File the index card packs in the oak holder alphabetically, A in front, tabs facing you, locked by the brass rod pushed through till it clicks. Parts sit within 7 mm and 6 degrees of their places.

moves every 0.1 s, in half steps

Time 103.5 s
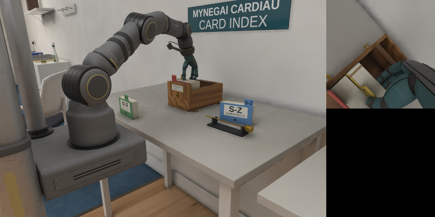C517 R525554531472594479575535556027t513520604i518559605m504560605e481497456

Rt500503500i500497500m500498500
Rt500499500i501500500m500501500
Ri501501500m500501500
Rt500499500i500502500m500502500
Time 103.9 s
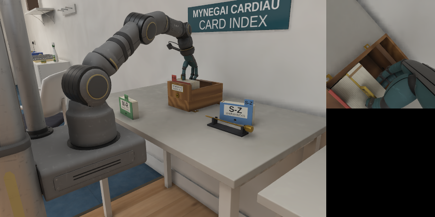C517 R525554531472594479575535556030t513518605i518561606m504561605e481497456

R499502497t500499500
R499498497t500498500i500501500m500502500
R499488497501500498500t500495500i500504500m500505500
R499470497503500495500i500505499m500506500
R499450497508500491500m500503500
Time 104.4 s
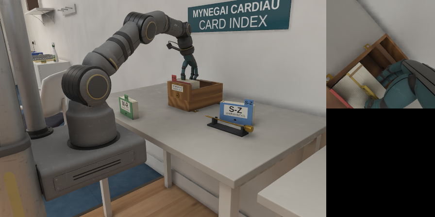C517 R524553531472594479575535556040t513514605i518566605m503567605e481496456

R499434497510500487500i500501500
R499434497510500487500m500499500
R499446497509500489500
R499466497
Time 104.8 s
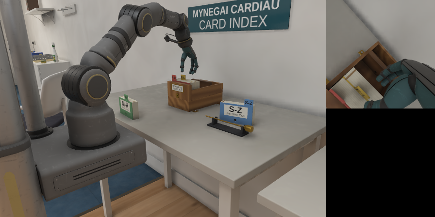C517 R524543531479596483577527558042t513512605i518567605m503567605e478490452

R501482498
hold
hold
hold
B501500500
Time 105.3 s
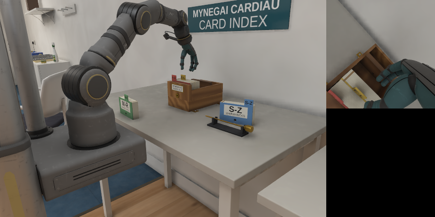C517 R525541531480597485578525558042t513512605i518567605m503567605e477489452

B508497501
R501500498 B518493502
B525490502
B520492501
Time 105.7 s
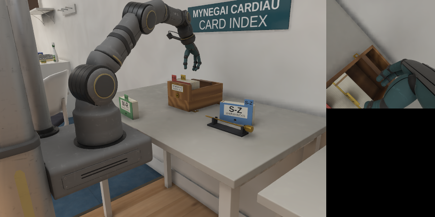C517 R530541533480597484577525558042t513512605i518567605m503567605e483489454

hold
hold
hold
hold
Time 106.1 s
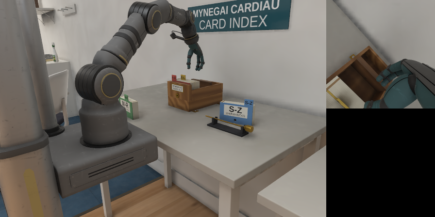C517 R532541533480597485577525558042t513512605i518567605m503567605e485489454

hold
hold
hold
R486500492501500498500
R465500484502500497500
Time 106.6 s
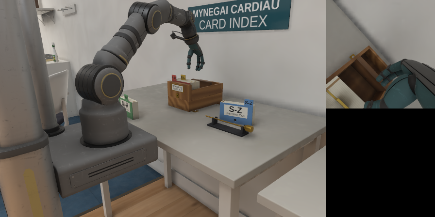C517 R532541534480597484577525558042t513512605i518567605m503567605e485489454

R434500471503502495500
R407500457506502494500
R382500448507502492500
R370502441508502491500
